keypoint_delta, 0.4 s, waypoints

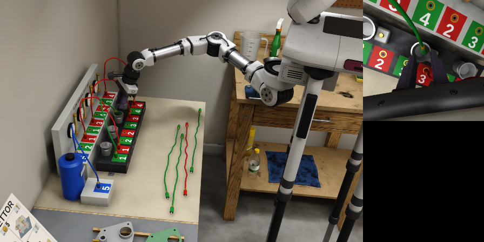R -224 946 1559, -33 94 -1, -51 -17 84, 24. Base. Camera 1087, 3 55 84, 100 -5 0

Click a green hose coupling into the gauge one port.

R485537499500499506504501498 B500500500
